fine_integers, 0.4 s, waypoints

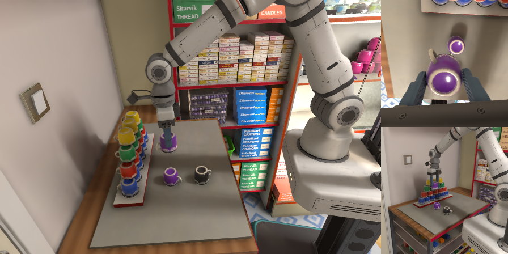R 574 151 1041, -1 0 -100, 38 -93 -1, 55. Base. Camera 366 706 1441, 20 -83 -53, -98 -21 -4
57383,15129,104105,-30787,-6047,89,5462,0,0,0

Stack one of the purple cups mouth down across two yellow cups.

68966,10446,108998,-31392,-29,72,4367,18,0,0
